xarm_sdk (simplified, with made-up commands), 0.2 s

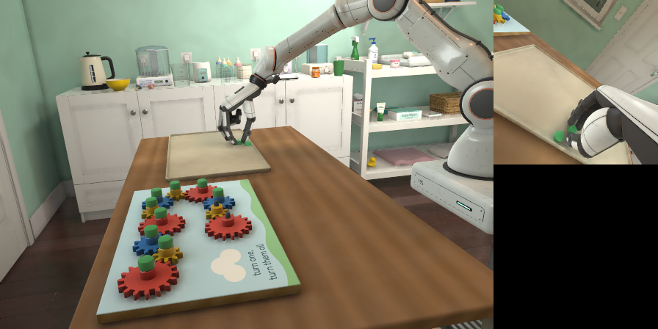R 614 -466 27, 0 1 -100, 100 -4 0, 14, tips 21 48 176, 34 83 178, 8 84 177, -14 57 90, -30 56 81. Base. Camera 797 786 348, -15 -94 -31, -98 18 -5
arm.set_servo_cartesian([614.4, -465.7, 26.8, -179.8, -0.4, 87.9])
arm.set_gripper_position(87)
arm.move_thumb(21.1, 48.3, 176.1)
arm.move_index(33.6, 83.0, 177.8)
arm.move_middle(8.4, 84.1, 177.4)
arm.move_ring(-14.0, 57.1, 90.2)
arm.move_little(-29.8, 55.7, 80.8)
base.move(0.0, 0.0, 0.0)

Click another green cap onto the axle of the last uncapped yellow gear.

arm.set_servo_cartesian([614.3, -466.5, 38.3, -179.7, -0.4, 87.9])
arm.set_gripper_position(0)
arm.move_thumb(22.0, 57.8, 173.3)
arm.move_index(32.5, 77.8, 176.1)
arm.move_middle(8.8, 79.3, 175.7)
arm.move_ring(-14.0, 57.1, 86.2)
arm.move_little(-29.1, 56.8, 77.9)
base.move(0.0, 0.1, 0.0)
